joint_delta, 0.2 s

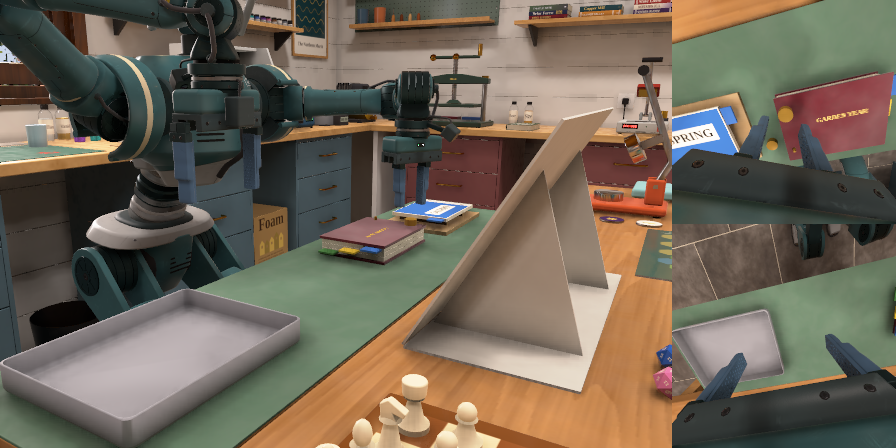R joints -22 126 26 109 121 -79 31, 402 -338 167, 0 0 -100, 0 100 0, 110. L joints 91 31 -85 95 92 -96 -143, 474 113 83, 0 0 -100, -45 -89 0, 42. Torso joints 258. Base. Camera 890 -880 291, -49 84 -23, 86 51 1

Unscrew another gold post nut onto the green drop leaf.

R501501501499501499499500 L498495504491498497394500 B500500500
